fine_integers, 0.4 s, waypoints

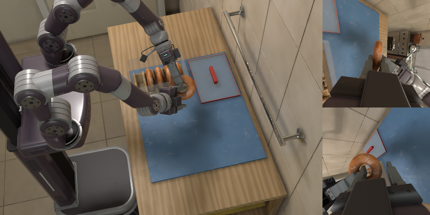R 502 -80 184, 60 50 -62, -17 -68 -71, 60. L 501 -29 223, 25 -74 -63, -18 -67 72, 23. Base. Camera 365 -935 1392, 3 56 -83, 98 -17 -8
50161,-8032,18380,-22812,5153,-6891,5968,50103,-2932,22253,22798,-785,3870,2292,0,0,0

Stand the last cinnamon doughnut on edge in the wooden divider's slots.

48748,-9373,19851,-22902,5134,-6917,5968,50101,-2923,22277,22794,-788,3883,2080,5,10,-4
